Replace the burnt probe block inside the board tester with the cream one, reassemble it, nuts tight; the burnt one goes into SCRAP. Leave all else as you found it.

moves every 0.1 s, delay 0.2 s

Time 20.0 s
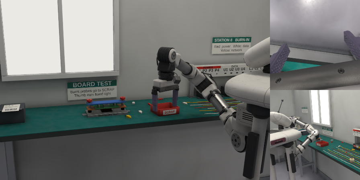C514 R533600571500600500422500437110e588584628

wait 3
Re500498501
R500501500e500497502
Re501496503
Re501496503
Re500494504
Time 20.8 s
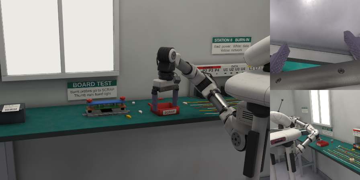C514 R533600571500600500422500438110e588583629

Re500493504
Re501492505
Re501492505
Re501491505
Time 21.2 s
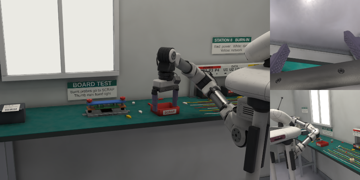C514 R533600571500600500422500437110e588581630

Re501491505
Re501490505
R499500500e500490506
Re500489506
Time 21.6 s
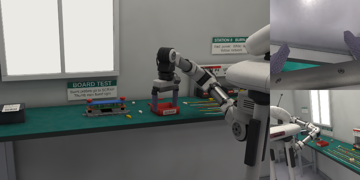C514 R533600571500600500422500437110e588578632

Re501488506
Re501488505
Re501489505
Re501489505
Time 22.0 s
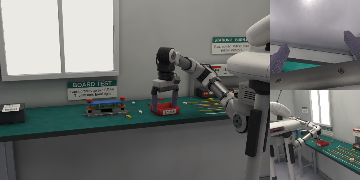C514 R533600571500600500422500438110e588573634

R500500501e501489505
Re501489505
Re501488504
Re500488504
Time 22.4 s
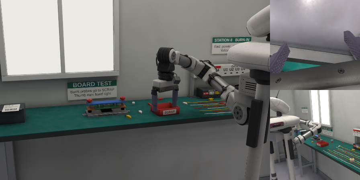C514 R533600571500600500422500437110e589569636

Re500488504
Re500488504
Re500487503
Re500487503
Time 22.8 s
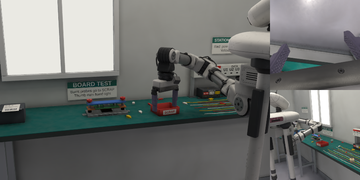C514 R533600571501600500422500437110e589564638

R499500500e500487503
Re500487503
Re500488502
Re500490502
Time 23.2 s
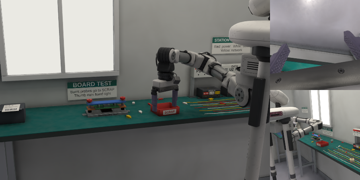C514 R533600571500600499422500437110e589559639

Re500491502
Re500492501
Re500493501
Re500494501
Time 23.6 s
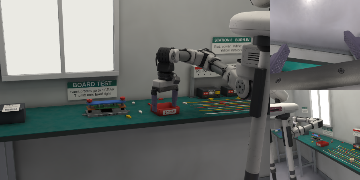C514 R533600571500600499422500437110e589554640

hold
Re500495500
hold
Re500496500
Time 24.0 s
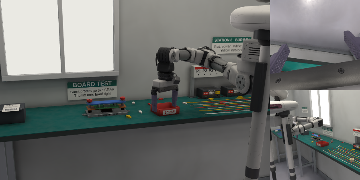C514 R533600571500600499422500437110e589552641

hold
hold
hold
hold
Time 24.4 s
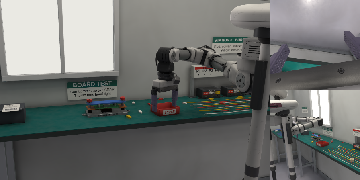C514 R533600571500600499422500437110e589551641

B501501499
B502504497
B505509494
B509515490
B513520485
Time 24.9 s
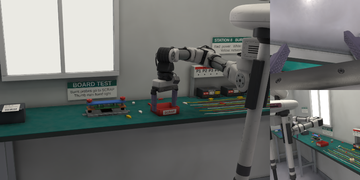C514 R532600571500600499422500438110e589551641

B515525481
B518529478
B520533476
B523536473
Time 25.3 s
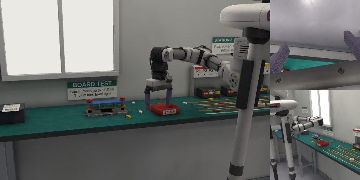C514 R525600576500600499419500441110e586551642

B525539471
B527542468
B528544467
B529545466
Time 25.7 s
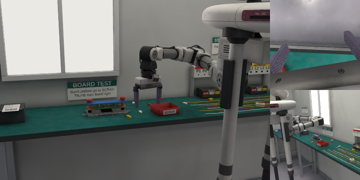C514 R513600584500600499415500448110e579551646

B529546466
B529546466
B528545466
B528544467
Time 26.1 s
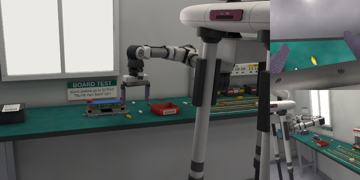C514 R499600595500600499410500456110e571551650

B527542469
B525540471
B523536473
B521533475
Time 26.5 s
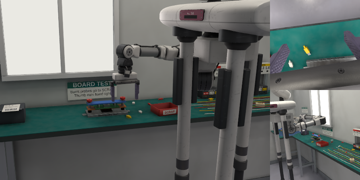C514 R488600606500600499407500463110e563551656

B518529478
B515525481
B512520485
B509515489
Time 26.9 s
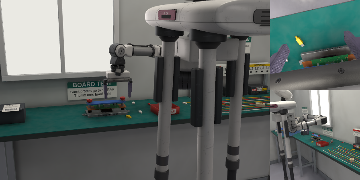C514 R479600617500600499404500471110e558551661

B506510493
hold
hold
hold
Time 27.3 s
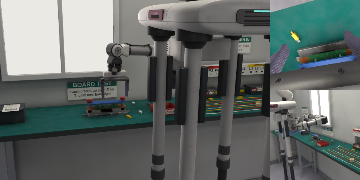C514 R475600621500600499404500473110e555551663

hold
hold
R494498504500505500460
R486496509500510500460
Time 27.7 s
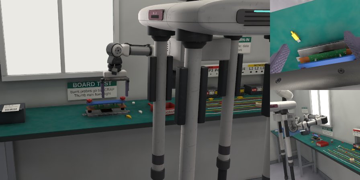C514 R476600621500600499404500473110e555551663

R474493516500519500460
R465491521500526500460
R459489526501531500460
R456488528501533501469e469485495
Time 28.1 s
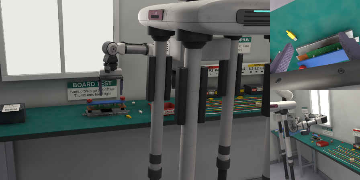C514 R470599624500600499401500486091e551549663

R455487529501534501500e468486494
R455487529500534501500e466486492
R456488528500533500500
R459490526501531500500
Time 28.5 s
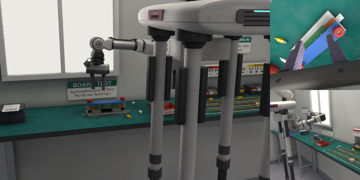C514 R453594635500600500405500531046e539544661

R468496520501528501500
R478504514501524501500
R489509507500516501500
R496511503500508500500
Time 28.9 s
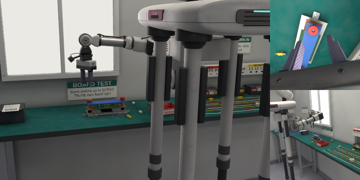C514 R436591646500600500430500571046e526541658

R499507500
R499503500501501500500
hold
R500500500
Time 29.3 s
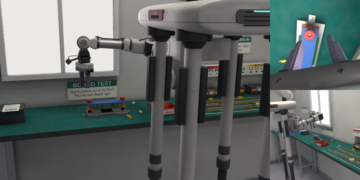C514 R434594647500600500438501578046e523543658

hold
hold
R503506499
R507514498e508503503
R512527497500499500500e514509506
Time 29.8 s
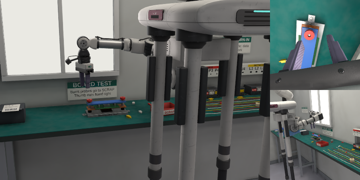C514 R434594647500600500438500579046e523543657

R514534496e514513507
R511534496e510515506
R506529498e506513504
R502522500e501510502
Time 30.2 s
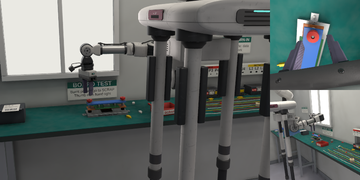C514 R438603646500600500438500578046e527546659

R500517500
R499510500
hold
hold
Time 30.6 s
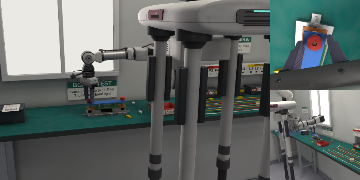C514 R440613646500600500438500578046e528550660

R500499500500500500460
R500500500500500500460
R500500500500500500460
hold
R500500500500500500465
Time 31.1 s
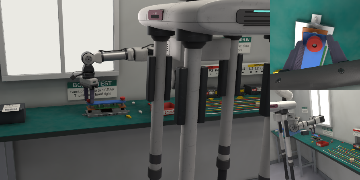C514 R440614646500600500438500578042e528551661

hold
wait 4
R500500501500476500500
R500500501500451500500e501505501
R500500501500437500500
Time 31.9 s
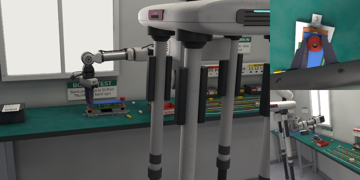C514 R440614645501600500437500578027e528551661

R500500501500436500500e501505501
R500500501500436499500
R500500501500437499500e498504500
R500500501500437499500
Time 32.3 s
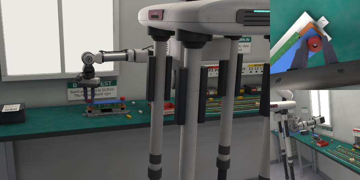C514 R440614645500600500403500526027e529553661

R500500501500437499500e498504500
R500500501500436499500
R500500501500436499500e499503500
R500500501501436499500
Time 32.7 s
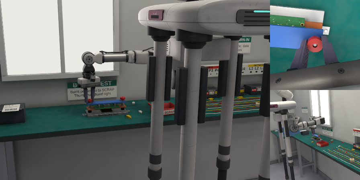C514 R440614645499600500418499443027e529556661

R500500501501437499500e499502500
R500500501501437499500
R500500500501437499500e499501500
R500500500501437499500
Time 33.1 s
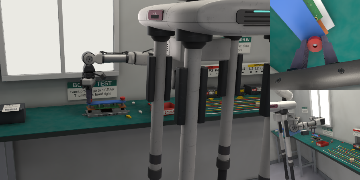C514 R440614645499600499502499400027e529558662

R500500500501437499500e497499499
R500500500501437499500
R500500500501437499500e500502500
R500500500501436500500
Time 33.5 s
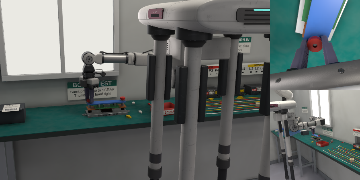C514 R440614646500600499578500437027e529559662

R500500500501436500500e500499500
R500500500501437499500
R500500500501437499500
R500500500500437499500e500501500
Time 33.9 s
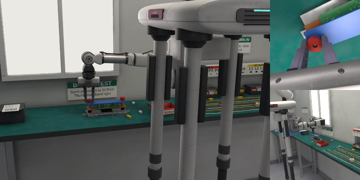C514 R440614646500600500598500519027e529560662

R500500500500437499500
R500500500500437499500
R500500500500440499511e500502500
R500500500501461499500
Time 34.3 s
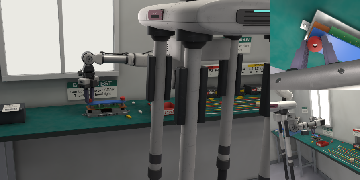C514 R440614646500600500549501587027e529561662

R500500500501483499500
hold
R500500500500500500500
hold
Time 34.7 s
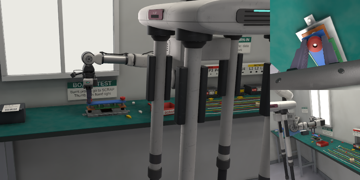C514 R440614646500600500494500600029e528561662

R500500500500504500500
R500500500500524500500
R500500500500545500500e501496500
R501500501500558500500
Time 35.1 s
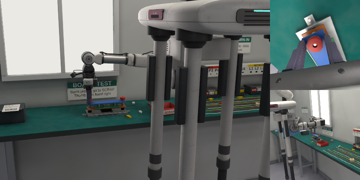C514 R440614646500600500496500600038e528561662

R501500501501561500500
R500500500500562501500e500498500
R500500499500561501500
R500500500500561500500e501496500
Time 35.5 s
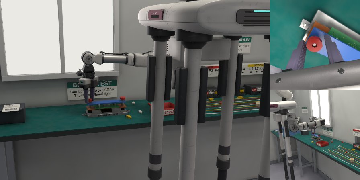C514 R440614646500600500561500579038e528561662

R500500500500561500500
R500500500500562500500e501497500
R500500500500561500500
R500500500500561500500e501496500
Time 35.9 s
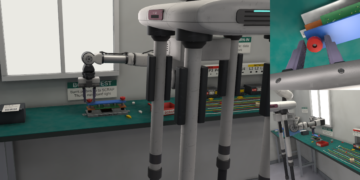C514 R440614646500600500600500506038e528560661

R500500500500561500500
R501500500501562500500e502494500
R500500500500561501500
R500500500500561501500e502494500
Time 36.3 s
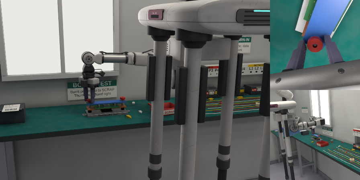C514 R440614646500600500571500430038e529559661

R500500500500561501500
R500500500500562500500e498493499
R500500500500561500500
R500499500500561500500e499494499
